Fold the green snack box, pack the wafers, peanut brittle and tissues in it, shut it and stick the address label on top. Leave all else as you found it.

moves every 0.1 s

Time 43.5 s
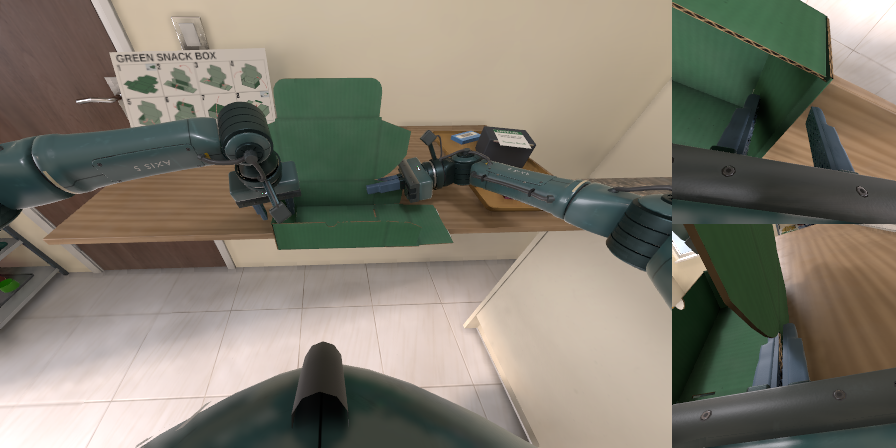C543 R520578367402522497497501600001e601551301 L470582349498592539402506480042e402535298

L501500508505514506500
L501501507505511505500
L500508507507506504500
L499515507509501503500
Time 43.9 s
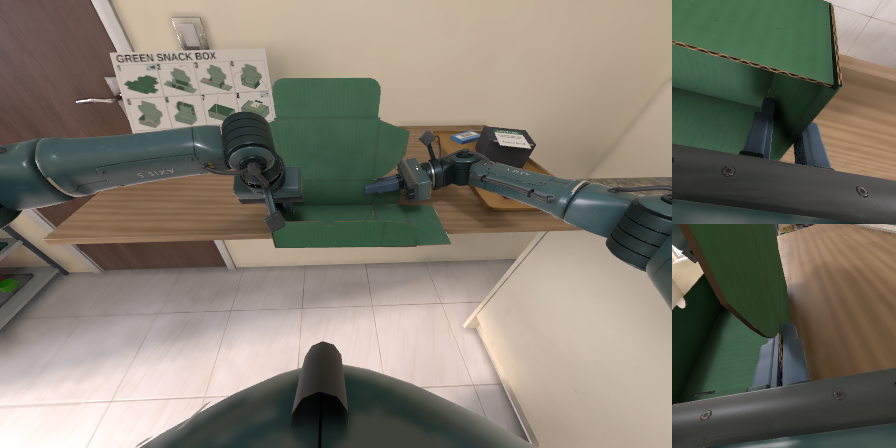C543 R519578367402522498498501600001e601551301 L472582351498587549400501495019e402535299

L498516505506499501500
L498513503501499501500
hold
hold
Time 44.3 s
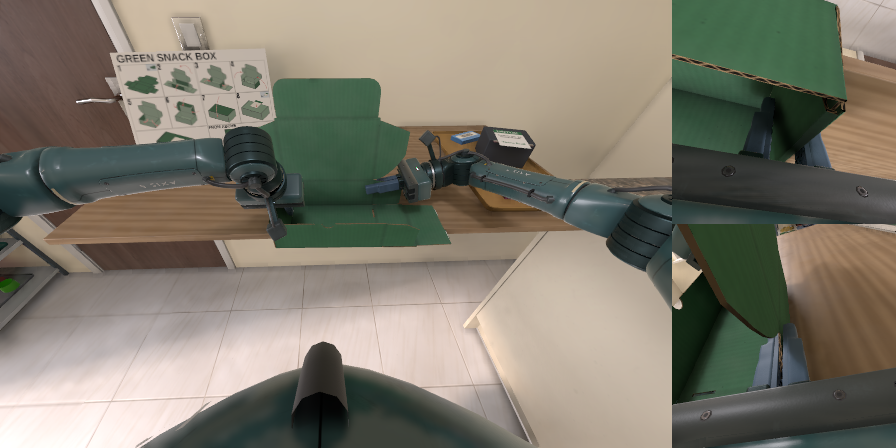C543 R519578367402522498498501600001e601551301 L472584352499585552400502496019e401536298

L495508501499501502500
L493508501499503501500
L492508501
L493508501498499502481
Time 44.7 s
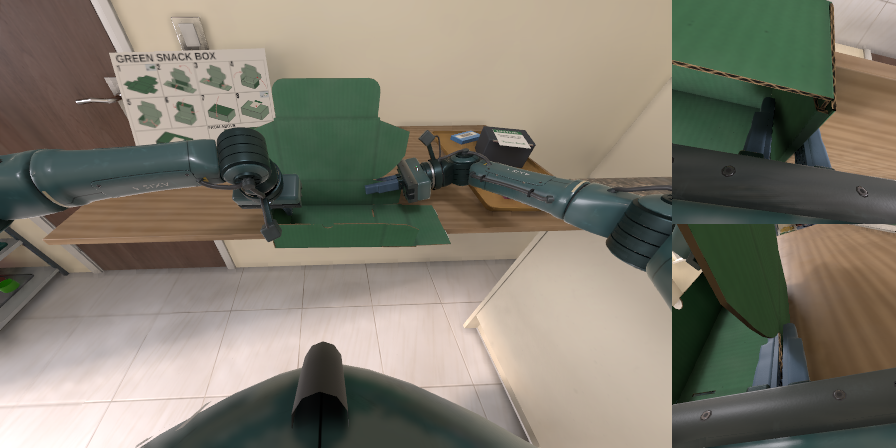C543 R519578367402522498498501600001e601551301 L472584352502585553400503500019e400536297

L493508501
hold
hold
hold
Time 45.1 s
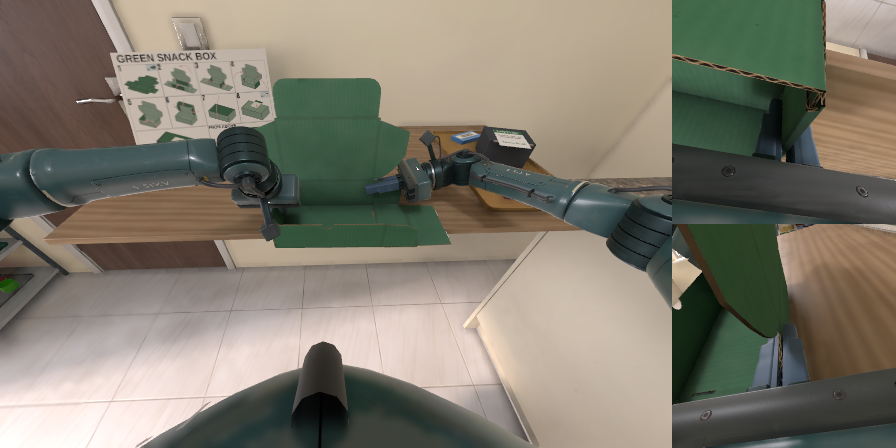C543 R519578367402522498498501600001e601551301 L471584352500585552400501499006e400536297

hold
R503506501499499498530
hold
hold
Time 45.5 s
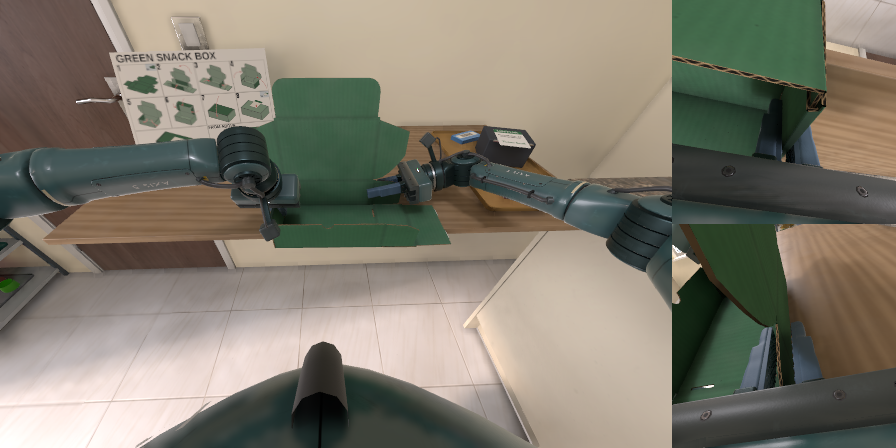C543 R520580367403523497498501600020e601551301 L470584352500585552400500499006e400536297

hold
hold
hold
R502501501500500499500
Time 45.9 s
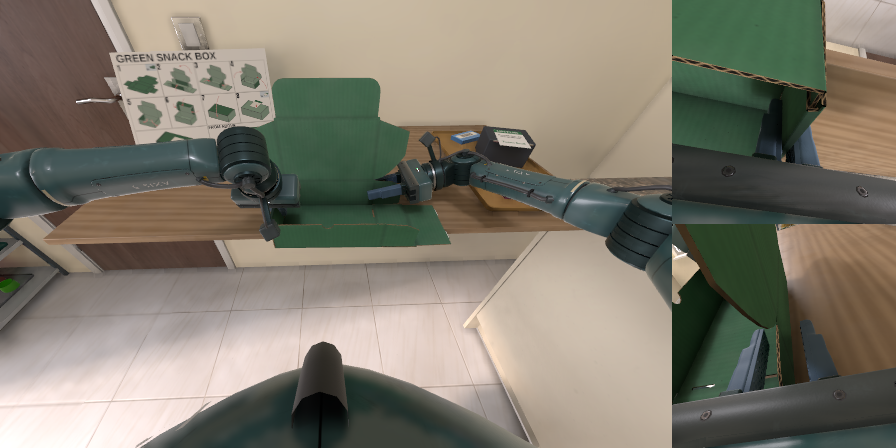C543 R520580367403524497497501600031e601551301 L470584352500585552400500499006e400536297

R515504501500501496500
R528506502501501494500
R530507501501501494500
R525506500501502494500
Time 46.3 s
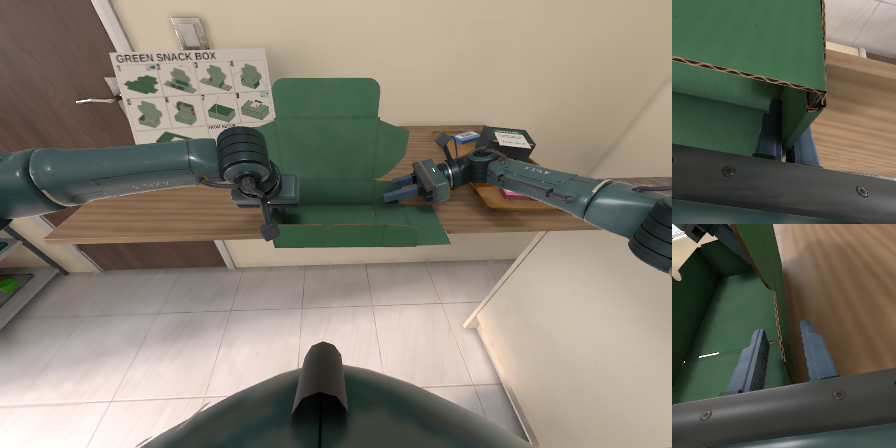C543 R531582367405532499499500600031e605549298 L470584352500585552400500499006e400536297

R515504494500502496500e513492491
R506502488500502498500 Le500500500
R499501482500504499500
R493501479500505500500
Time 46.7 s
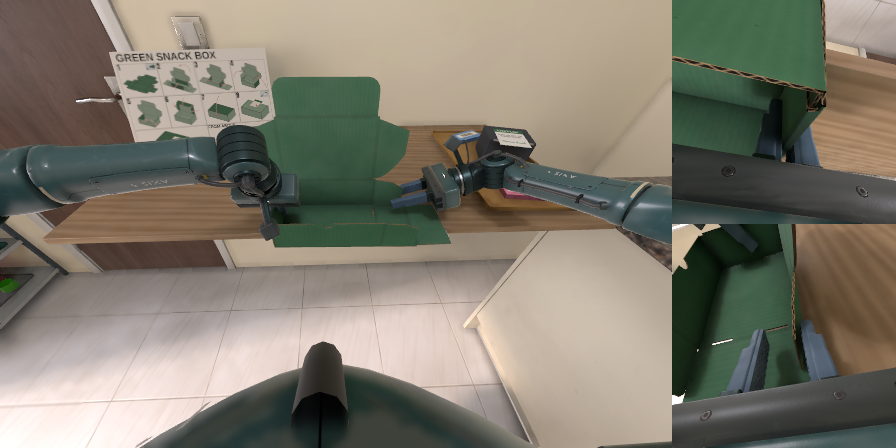C543 R533582360406534504505500600031e612546293 L470583352500585552400500499006e400535297

R485501480500506500500
R477501484499507500500 L498508501499499500500
R471501490499507500500
R469500496500507500500
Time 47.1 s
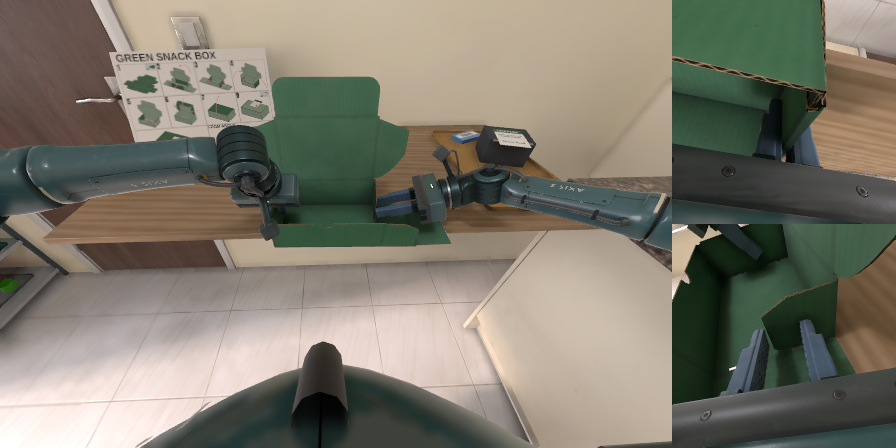C543 R522582354407534514515500599031e616545288 L470583352500585552400500499006e400535297

R472500502500505500500
R477501507500503500500
R482501513500502500500
R486501516
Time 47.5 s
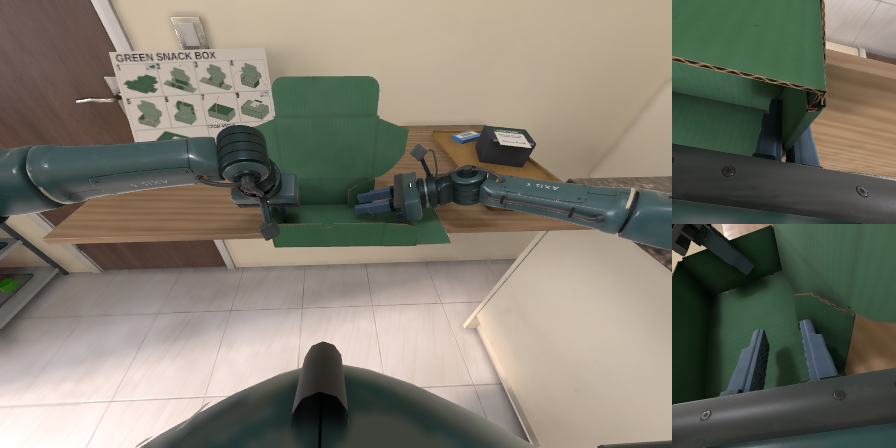C543 R513582358408534519520500598031e612546292 L470583352500585552400500499006e400535297

R491501512500501500500
hold
L500508500
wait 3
R501501501
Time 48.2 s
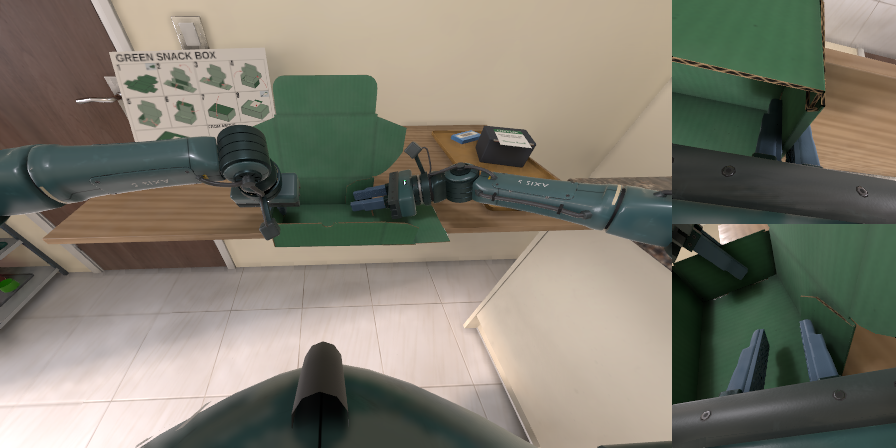C543 R512582360408534519521500598031e610546295 L470583352499585552400500498006e400535297

R501502502
hold
hold
R516501491500495500500e508496493
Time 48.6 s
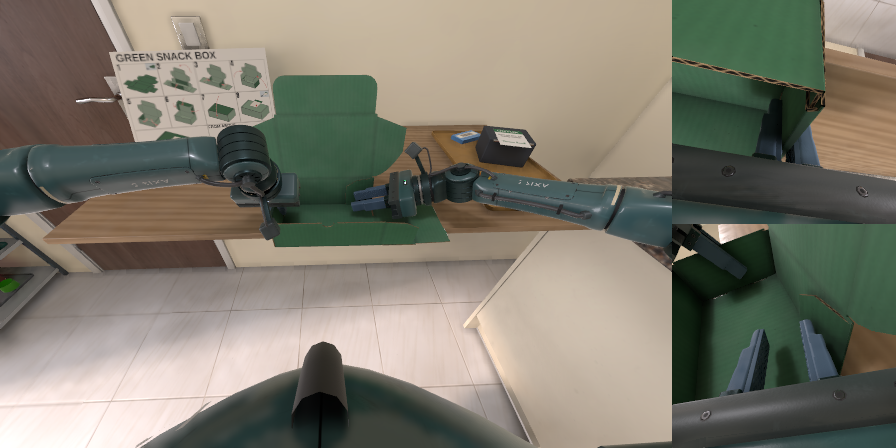C543 R512582360408534519520500598031e610546295 L470583352499585552400500498006e400535297

R534500482500490500500e518496482
R545498479500488500500
R547499480499487500500
R547499478499490500500
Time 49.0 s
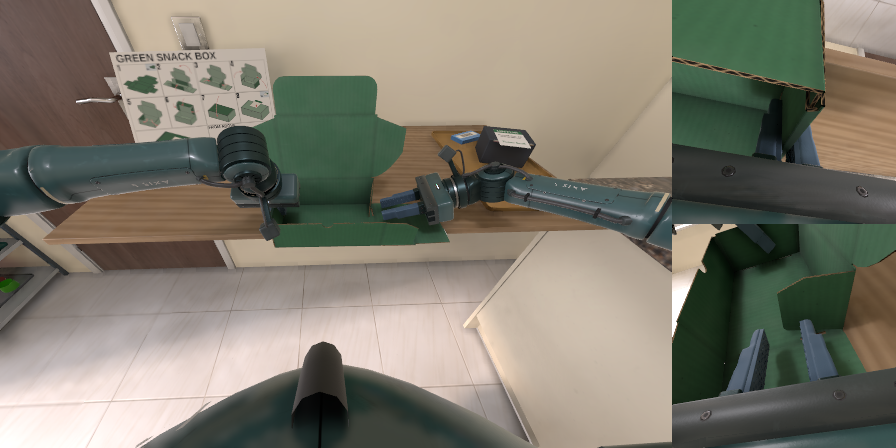C543 R529582351406534504504500600031e617546287 L470584352499585552400500499006e400535297

R545499476500494500500
R531500476
R515501478
R504502476
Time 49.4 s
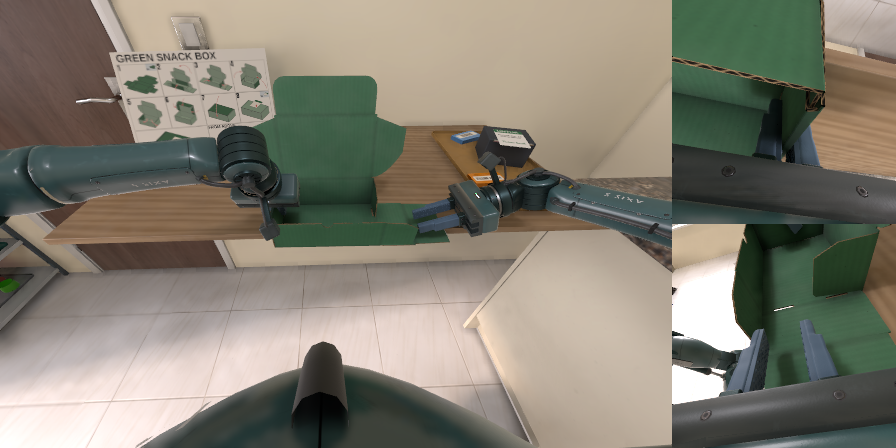C543 R543582341406534499499500600031e625545275 L470584352499585552400500499006e400535297

R497503476
R488502484
R480501495
R479501502e493498514
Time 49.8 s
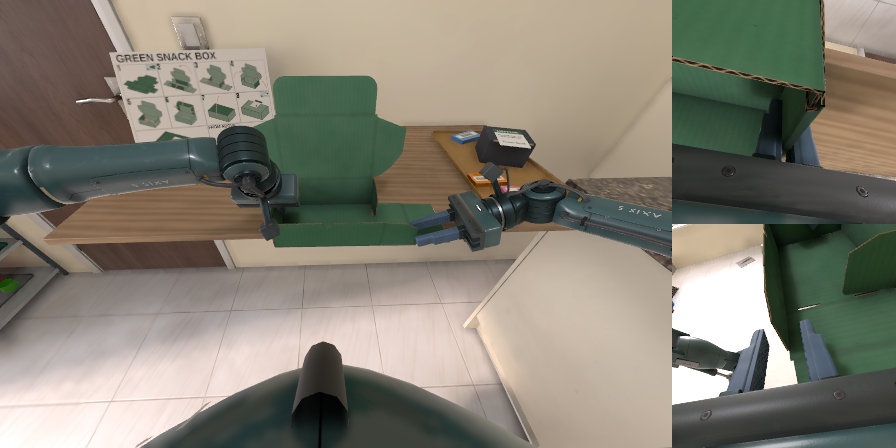C543 R538583333406534499499500600031e627545272 L470584352499585552400500499006e400535297

R483501507500498500500
R490500516500497500500
R493500523499496500500
R489501524500495500500
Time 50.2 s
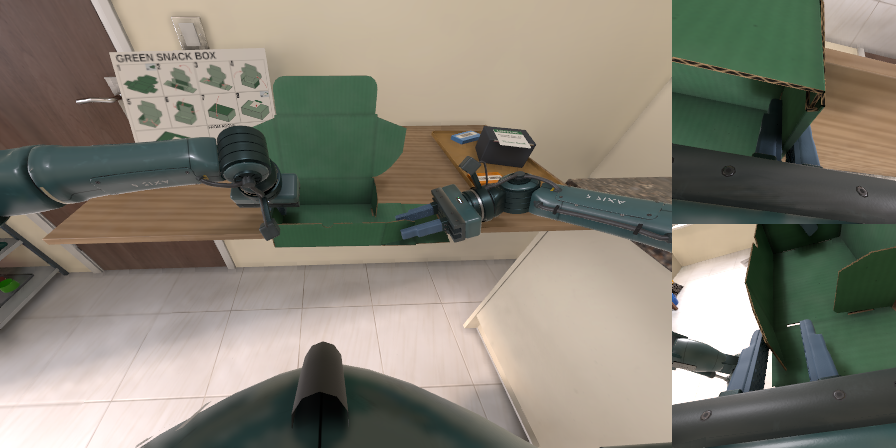C543 R533582339406534495495500600031e622545281 L470583352499585552400500499006e400535297

R482501521500494500491
R475501513500493500500
R472501504500493500488
R470501496500494500500
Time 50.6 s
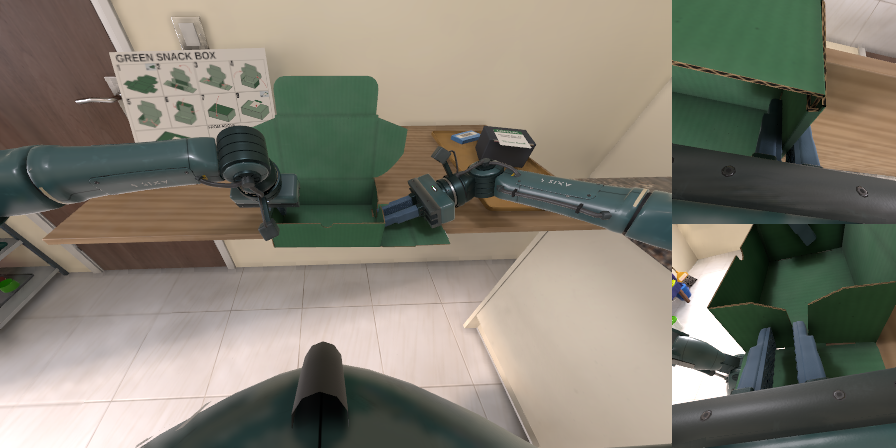C543 R523583345407534485484500599014e612547292 L470583352500585552400500500006e400535297

R472501491500495500500e488498512
R477500486500496500500
R482500483
R490500488500499500500
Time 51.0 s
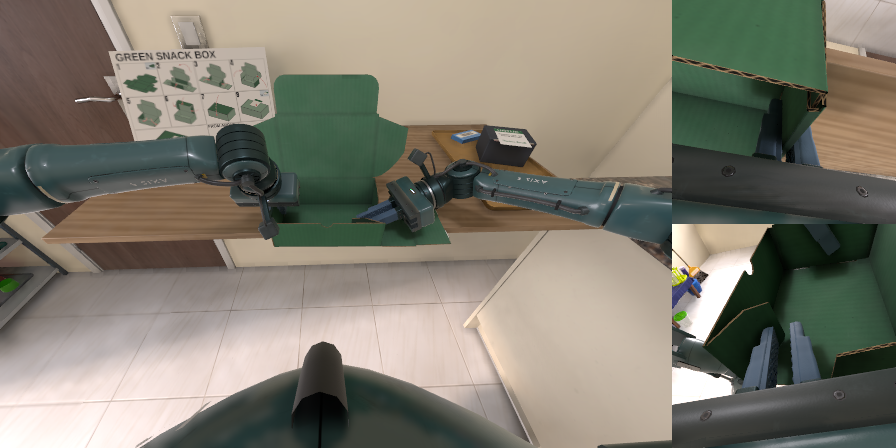C543 R513582340408534480478500598013e609546295 L470583352500585552400500500006e400535297

hold
hold
R503501502
R516500510502502499500
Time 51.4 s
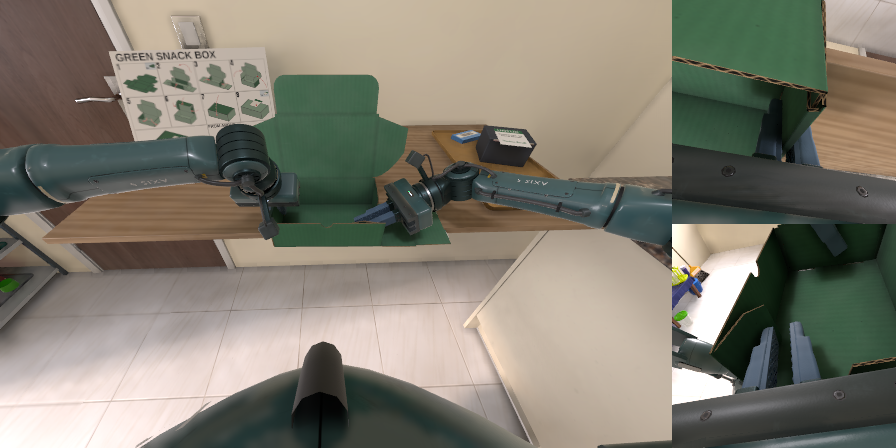C543 R512582339408534479478500598013e610546295 L470583352500585552400500500006e400535297

R530497517505503498500
R535493514510501496500
R531491506514497494500
R527491502516495493500
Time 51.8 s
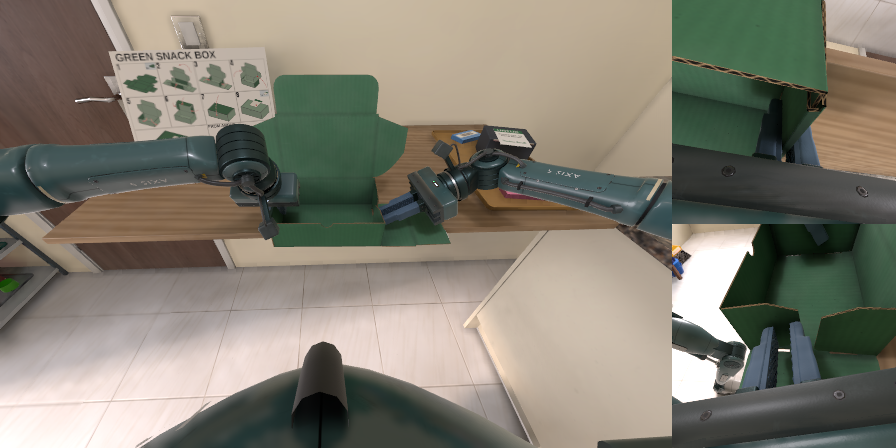C543 R526579343410542485478487597013e615543290 L470583352500585552400500500006e400535297

R526493501517494493540
R524496500517494493500e512490487
R522500498516495493500e510491487
R520503498516495494500e510493486
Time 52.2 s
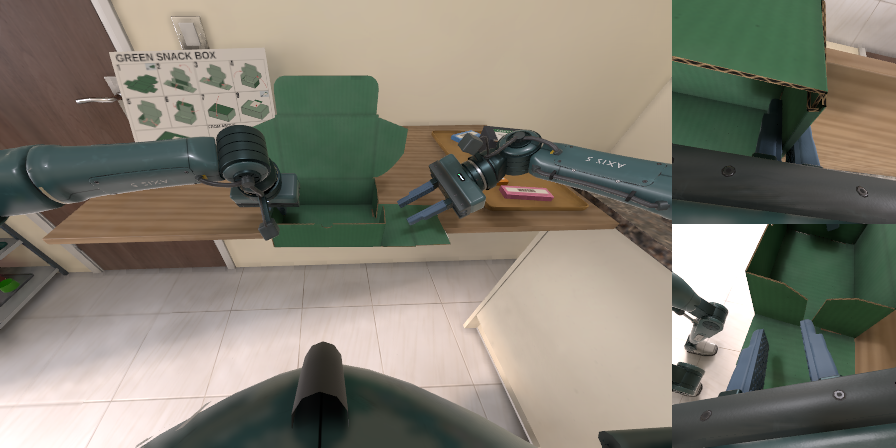C543 R537577343417555491468466588036e620539284 L470583352500585552400500500006e400535297

R519504498516494494500
R519505497516494493500
R518506497516495493500
R518506497516495493500
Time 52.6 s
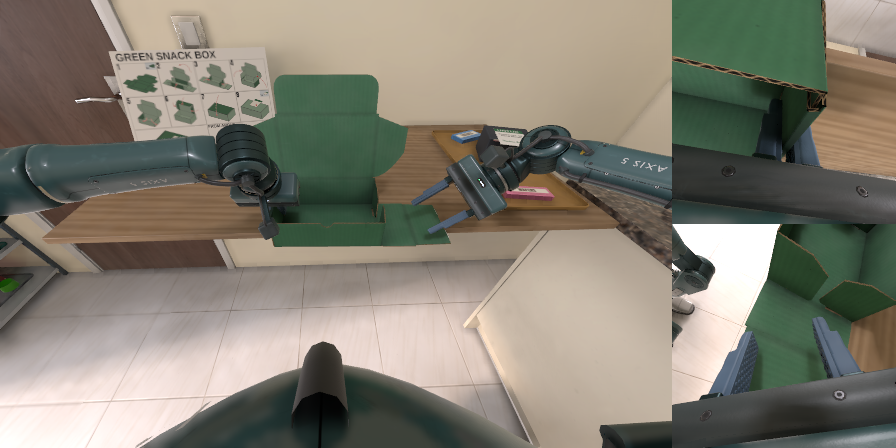C543 R545579341424564499457449574053e624537277 L470583352500585552400500500006e400535297

R518506497516495493500
R519506497516495494500
R519506497516494494500
R518506497516494493500
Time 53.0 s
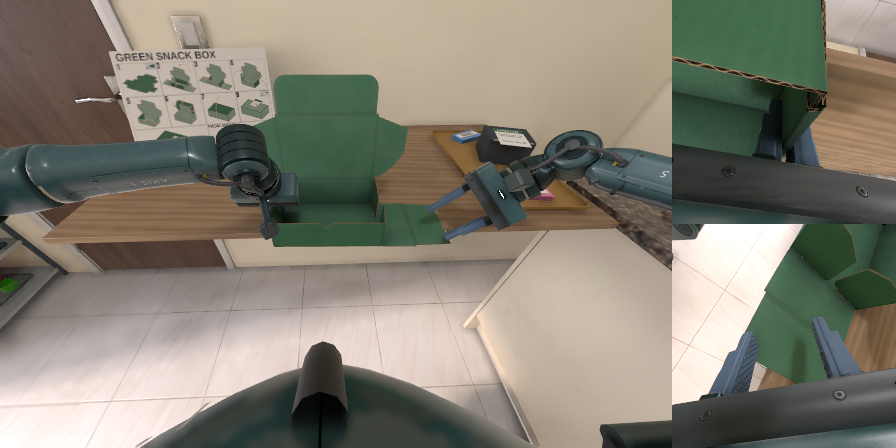C543 R554581339430571510445438556053e628538269 L470583352500585552400500499006e400535297

R518506497516495493500
R518507497516495493500
R517508497516495494500
R516510497516494494500
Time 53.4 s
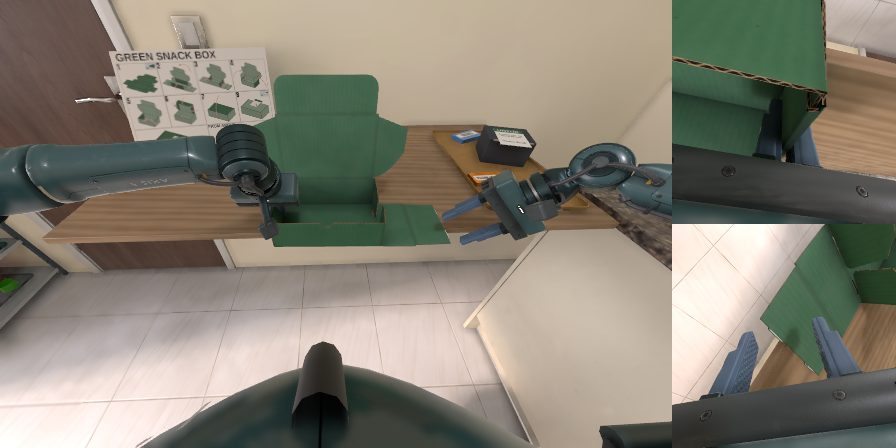C543 R562584338437574524435433535053e632539259 L470583352500585552400500499006e400535297

R515513497516494493500
R514517497516495493500
R513519496516495494500
R512521496516495494500
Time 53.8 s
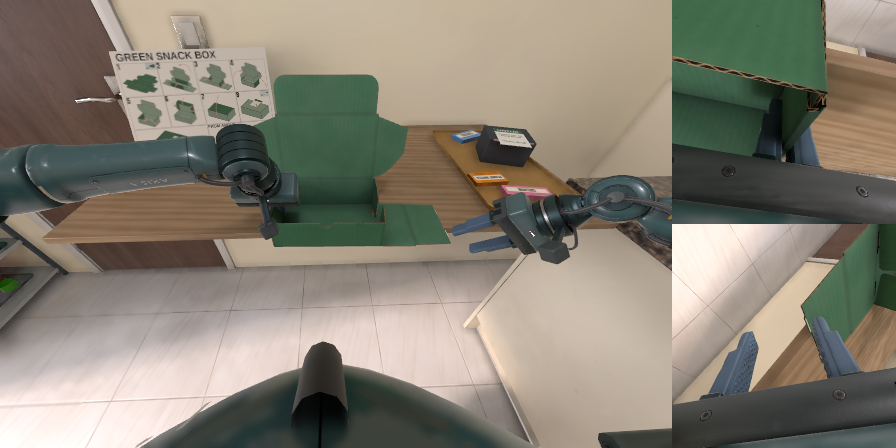C543 R568591336442573537425434512053e634540250 L470583352500585552400500499006e400535297

R511520497515495494500
R507513498509497496500
hold
hold
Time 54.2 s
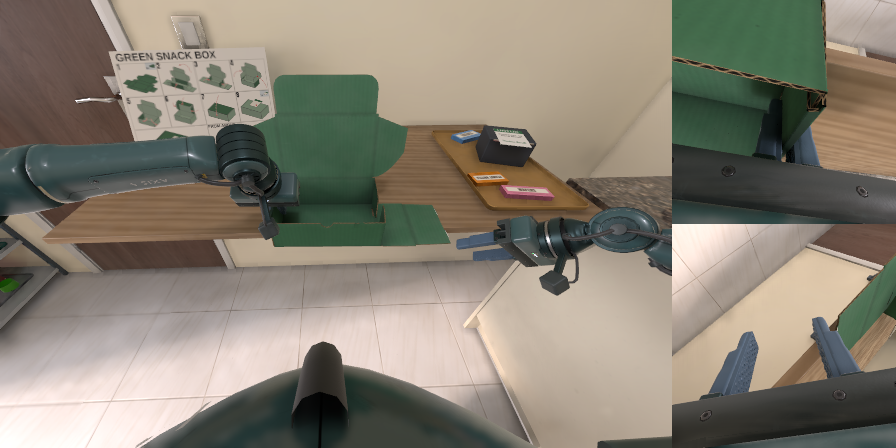C543 R571597335445570545421439499053e635541245 L470583352500585552400500499006e400535297

hold
R485512506500501500500
R473522511500502500500
R476519509
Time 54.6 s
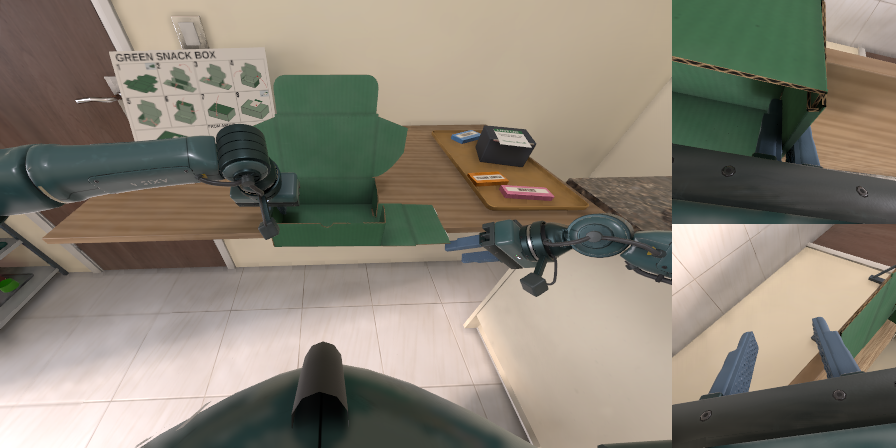C543 R566601337445570545421439500053e634542251 L470583352500585552400500499006e400535297

R486509506
R494494503
R498480502
R498469501
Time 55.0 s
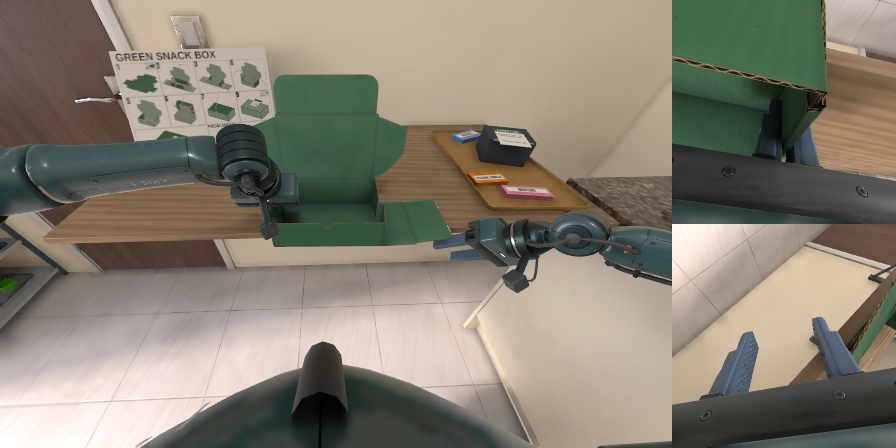C543 R562599338445570546421438500053e633542254 L470583352500585552400500499006e400535297

R495464501
R490463501
R486463501500500499500e498493507
R483465503500500496500e496490515 Le501501500
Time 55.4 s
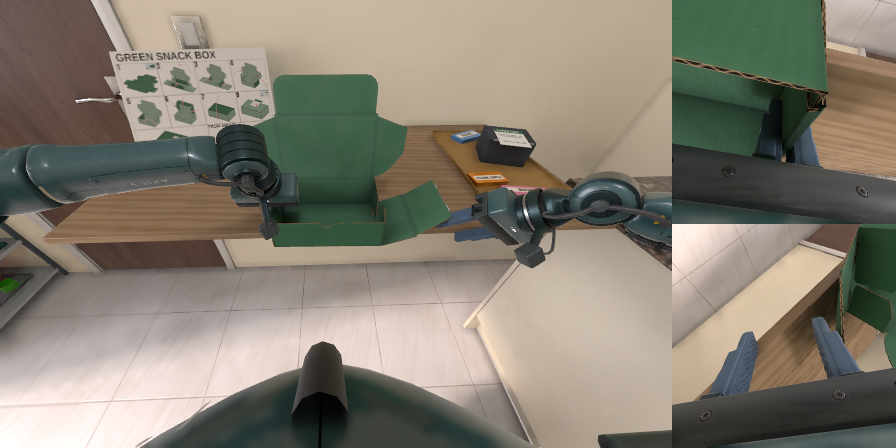C543 R558583338446570546421439500053e633540255 L470583352500585552400500499006e400535297

R479467505500500494500e493488523
R476471507500500490500
R473474507500500486500
R471479507500500484500
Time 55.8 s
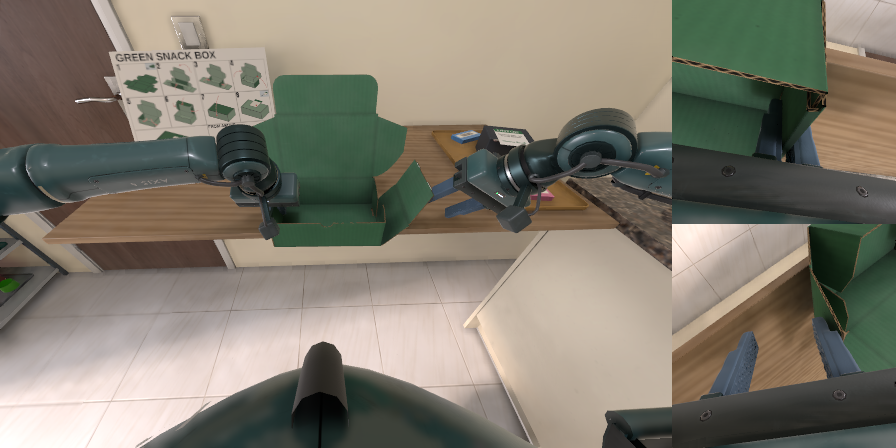C543 R547569341457578546413451500053e628533269 L470583352499585552400500499006e400534297

R471485508500500482500
R473491508500500481500
R475495508501500482500
R476499508503501485500
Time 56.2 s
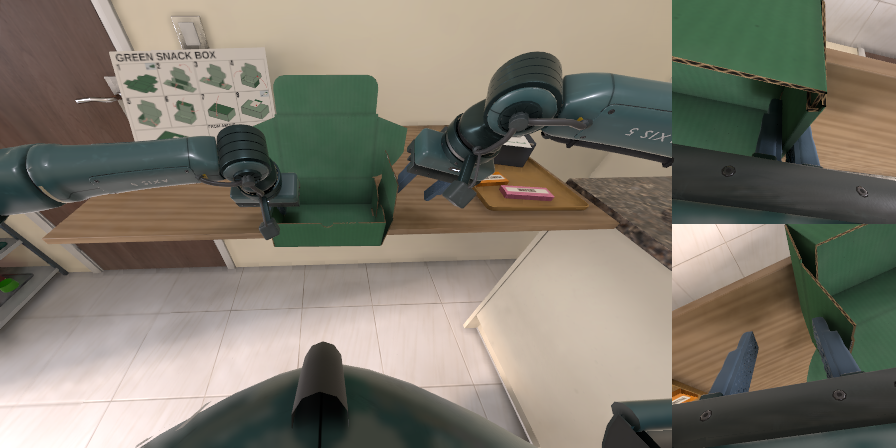C543 R535564344480587546403477500053e614523288 L470583352499585552400500499006e400534297

R476500508505501489500
R477503508504500491500
R478505507503500492500e470488519
R479508506502500493500
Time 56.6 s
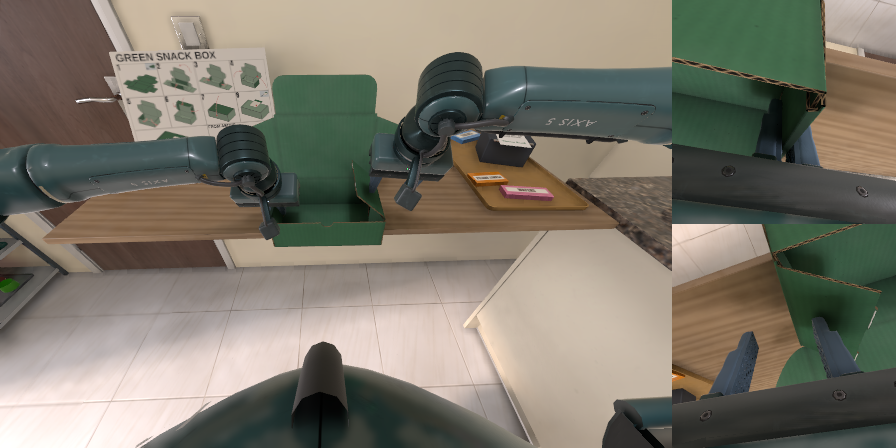C543 R525565347494586551400493500053e600517299 L470583352499585552400500498006e400535297

R482511504501500494500
R487515504500500496500
R492516506500500497500
R499519507
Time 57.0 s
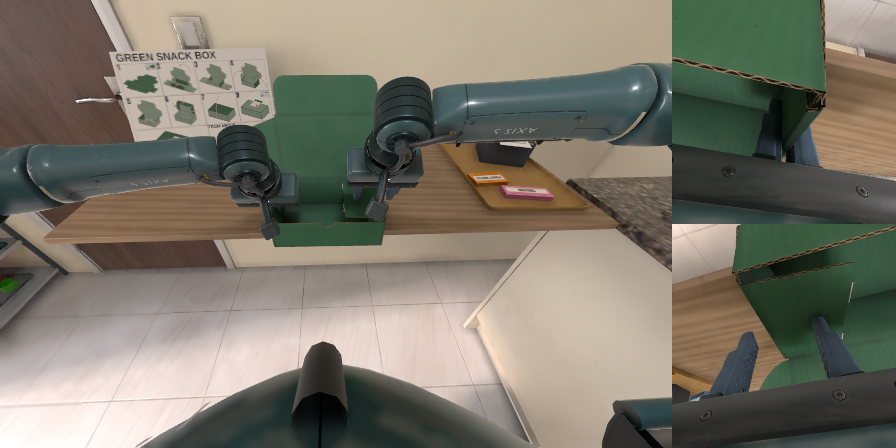C543 R519570349500586552400500501053e591517304 L470583352499585552400500499006e400535297

R504522509500500500474
R507523511
R508523513
R506521513
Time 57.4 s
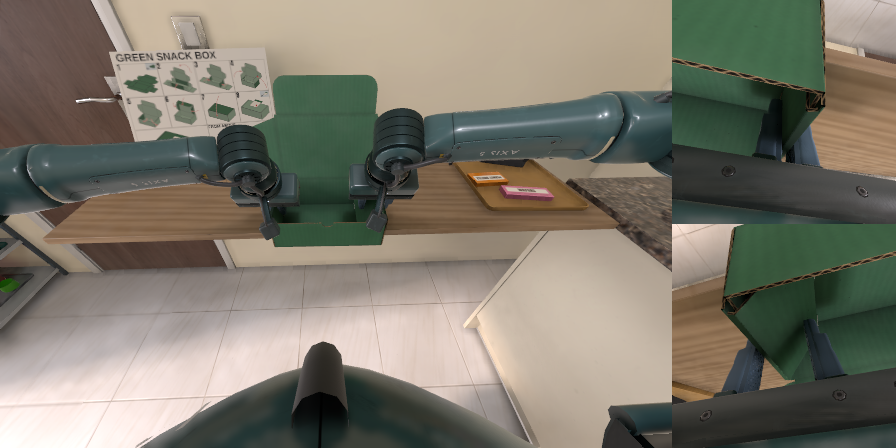C543 R521580353500586552400500500033e592522305 L470583352499585552400500499006e400535297

R504519511
R502512507
hold
hold
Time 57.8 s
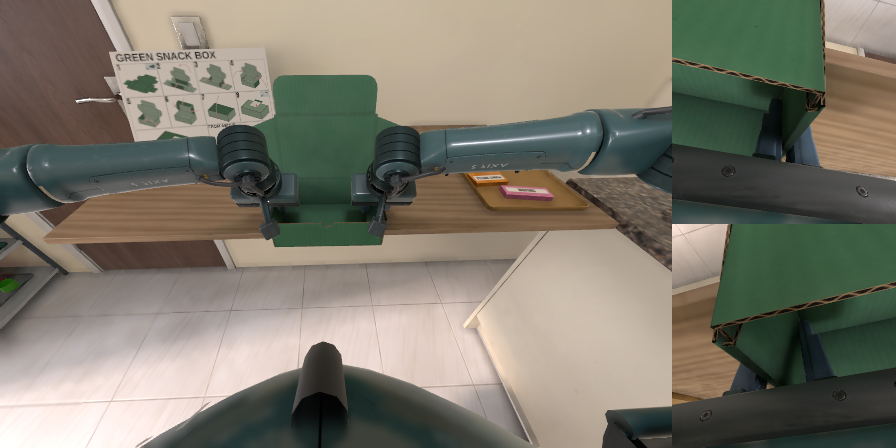C543 R522585356500586552400500501027e592525306 L470583352499585552400500499006e400535297

R500500501500500500472
hold
hold
hold
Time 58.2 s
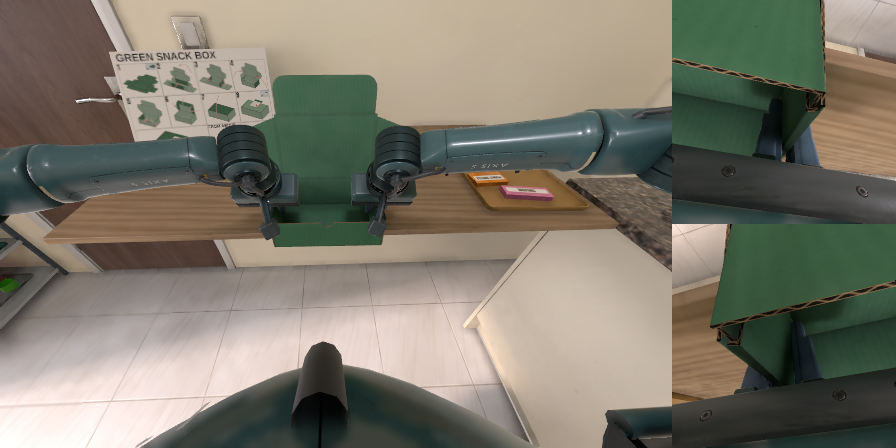C543 R523585356500585552400500501012e593525306 L470583352499585552400500499006e400535297

hold
hold
hold
hold
R497491501 L501498499
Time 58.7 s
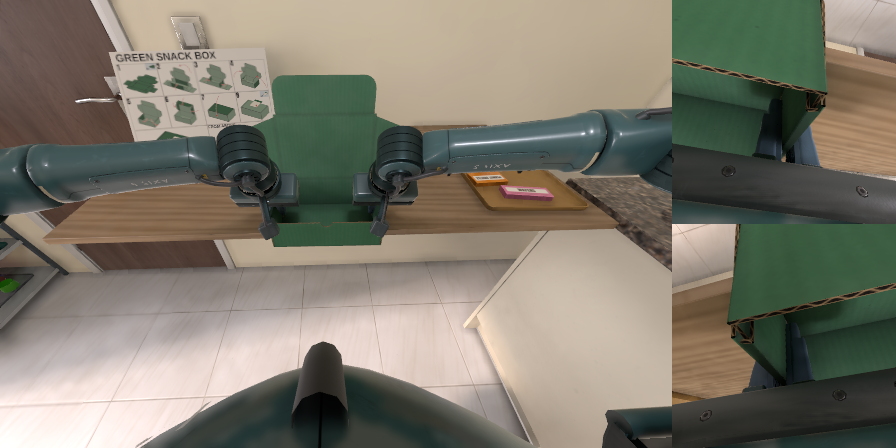C543 R523585356500585552400500500006e593525305 L470583352499585552400499499006e400535297

R497483501 L501490499
R497485501 L501490499
R498493500
L502501499
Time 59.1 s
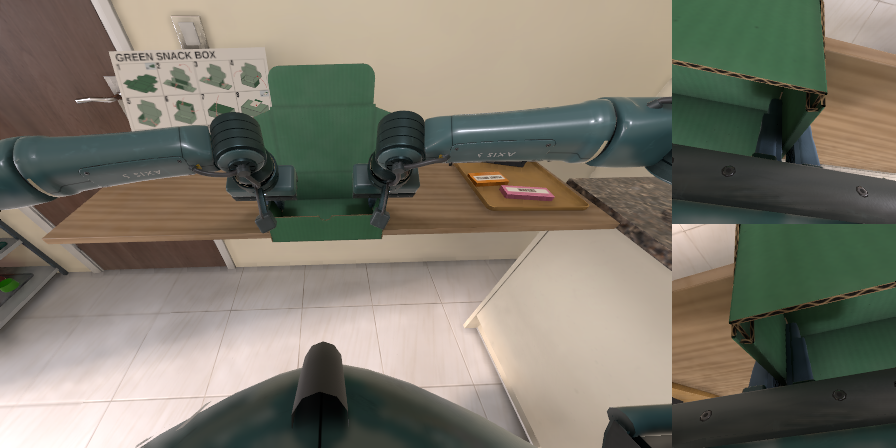C543 R523580356501586552400501500006e593523305 L469580352500585552400501499006e399533296

hold
R498498500
B503497500
B509493500
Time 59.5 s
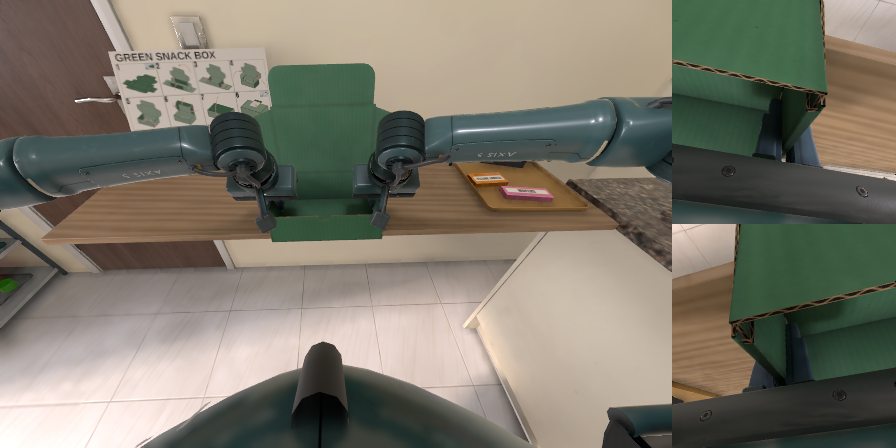C543 R523580356501586552400501500006e593523304 L470580352500585552400501499006e399533296

B515488500
B520483500
B525478500
B530474500
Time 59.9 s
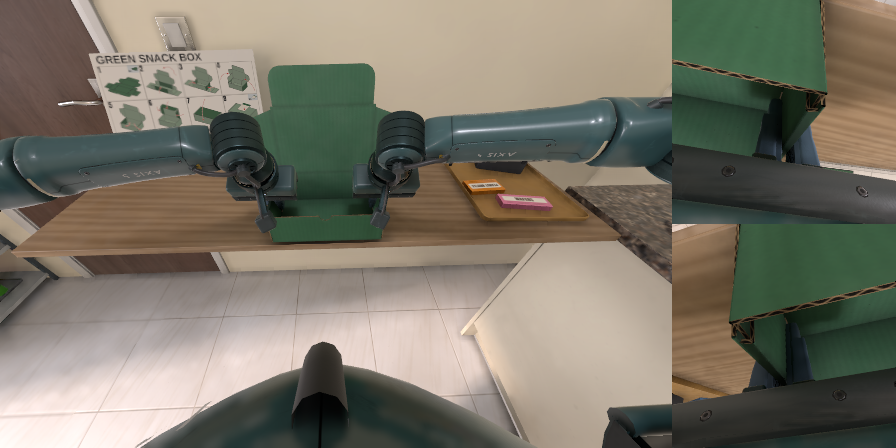C543 R523580356501586552400501500006e592523303 L470580352500585552400501499006e398533295

B535471500
B538468500
B540466500
B541465499
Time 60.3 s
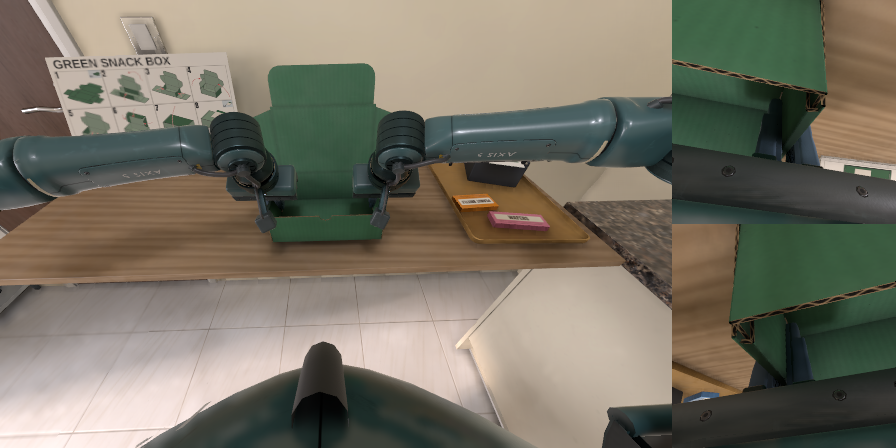C543 R523580355501586552400501500006e591523302 L470580352500585552400501499006e397533294

B542464499
B543464500
B542465500
R498498500500501501500 B540466500
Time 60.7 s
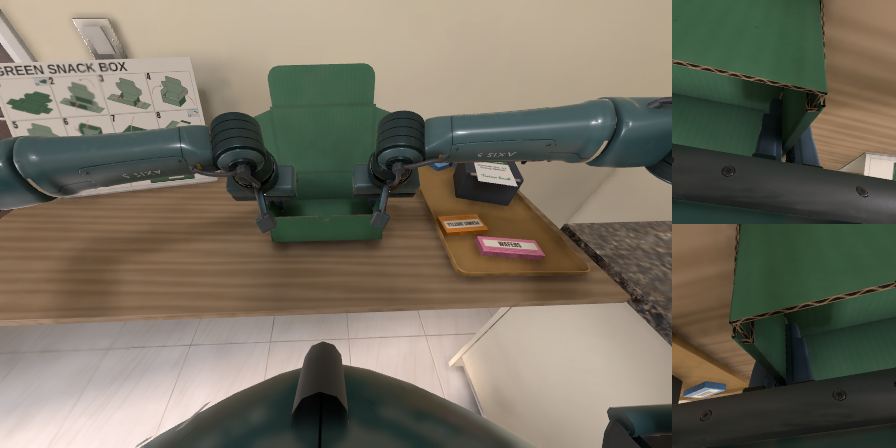C543 R523580355501586551400501500006e591523302 L470580352500586552400501499006e397533294

B537469500
B534472500
B530475500
B525478500
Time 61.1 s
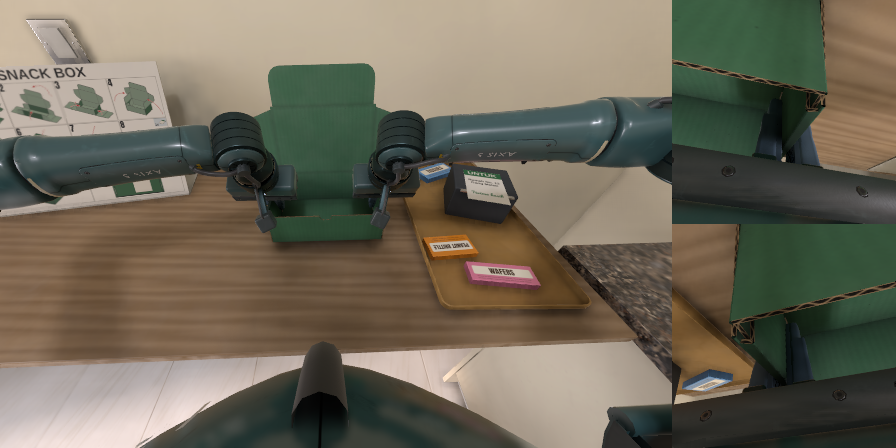C543 R523581355501586551400501500006e592523303 L470580352500586552400501499006e398533295

B520483500
B514488500
B509492500
hold
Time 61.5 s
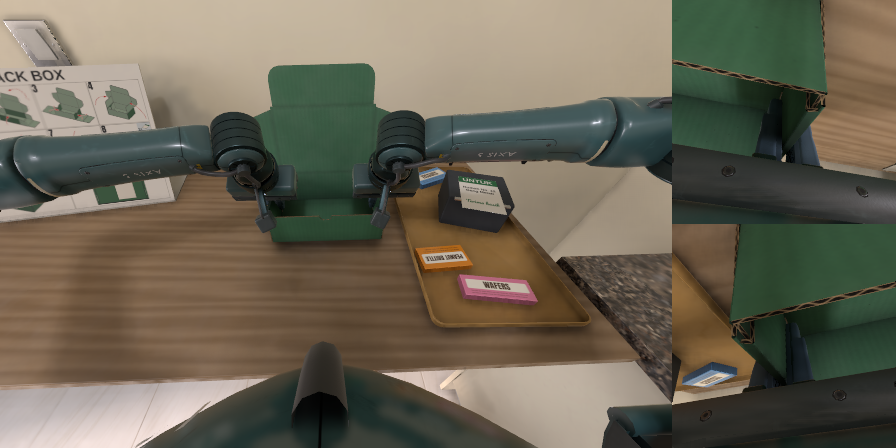C543 R523580355501586551400501500006e593523304 L470580352500586552400501499006e399533296

hold
hold
hold
hold
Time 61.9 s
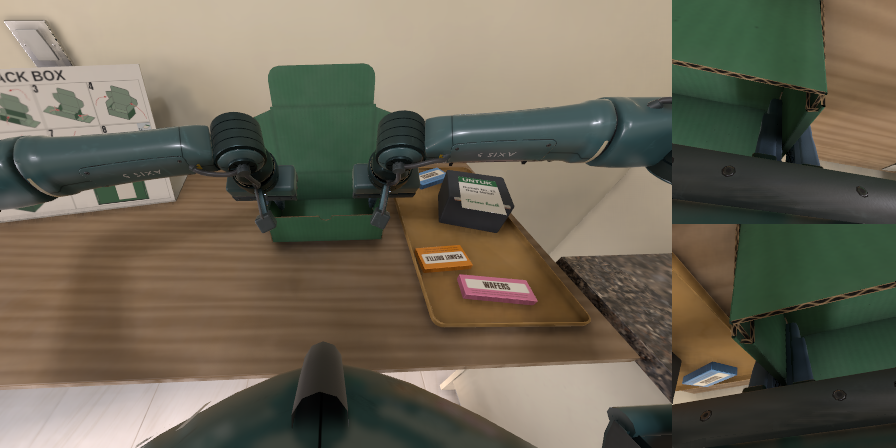C543 R523580355501586551400501500006e593523305 L470580352500586552400501499006e399533296

R497501516500499502508 L501506510499498501508
R495504530500498502500 L499510520499496501500
R496507525500499502500 L500514516
R497508511500499502508 L500514506500498501508
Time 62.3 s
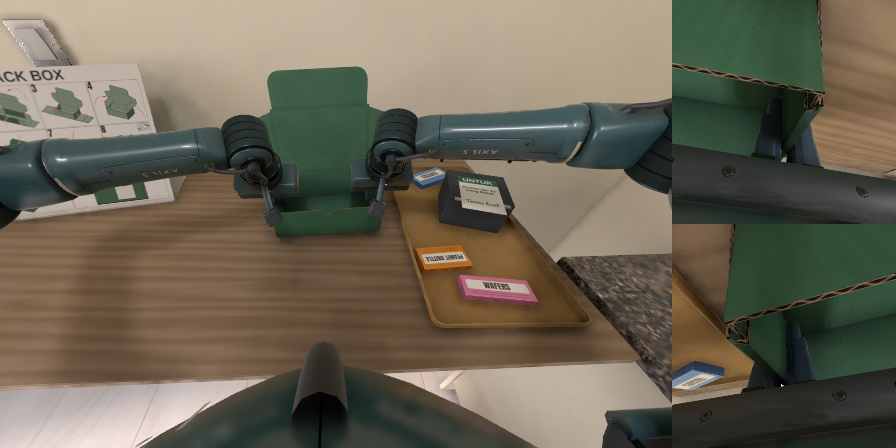C543 R522583364499586551400500497007e591525306 L469583358498586552400500495007e402535298

R498509503 L500514500
R499513501500500501500 L499519499
R501515501 L498521499
R502519500 L497520499
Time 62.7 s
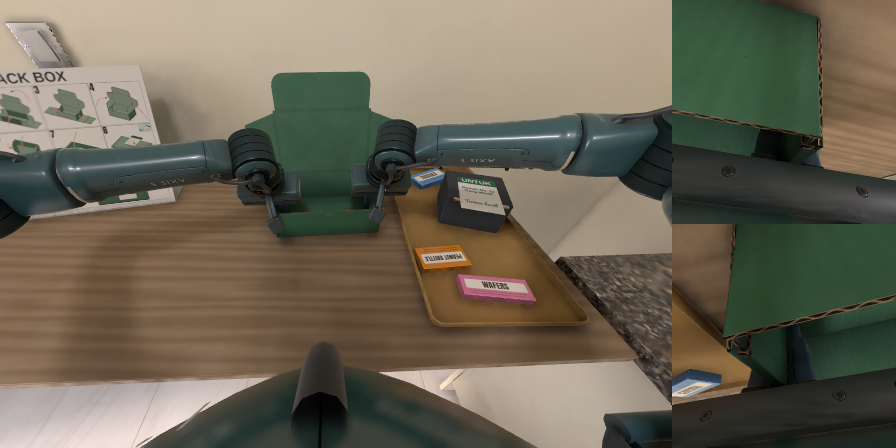C543 R522587365497585552400498496007e591527307 L469587359497586552400500494007e402537299

R504521500 L496521500
R504522500 L495524500
R505521500 L494524500
R505521501 L494524501
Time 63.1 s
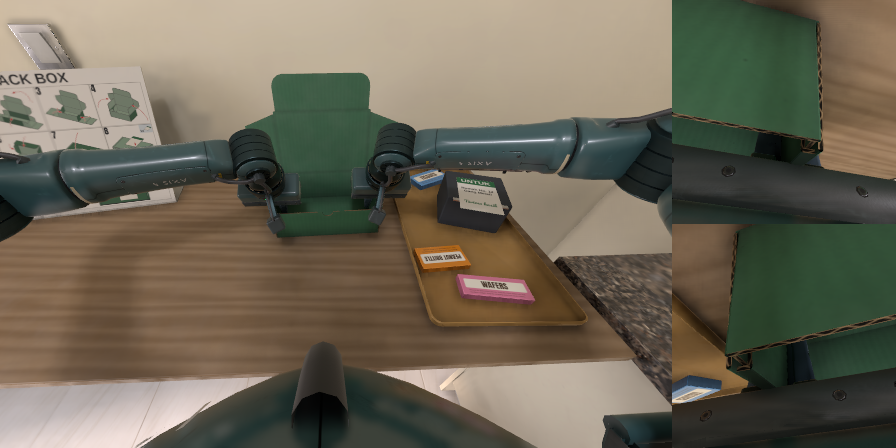C543 R522588366496586550400498496007e591529308 L469588359497587550400500494007e402537300

hold
hold
R502514501501501499527 L496517502502500501527
R500507501 L498511502
R498500502 L501504502
